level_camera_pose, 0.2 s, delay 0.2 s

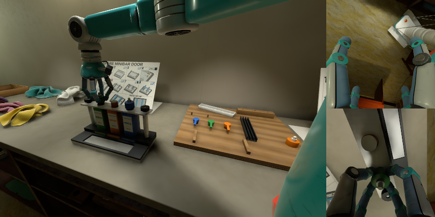R -235 151 453, 0 100 0, -99 0 -16, 26, tips 0 -20 123, 20 0 122, 0 19 122, -19 0 123. L -403 -108 -118, 0 100 0, 70 0 71, 126, tips 0 73 123, 73 0 123, 0 -73 123, -73 0 123. Base. Head -46 23. Camera 1112, 0 39 92, 100 0 0
R441538363500600500401500484026t500500500i500500500m500500500r500500500 L399473221500600500570500571126t500500500i500500500m500500500r500500500 B500500500 E500500

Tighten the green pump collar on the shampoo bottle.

R441538363500600500429500570011t500514493i482500491m500482491r520500490 L399473220 E501500
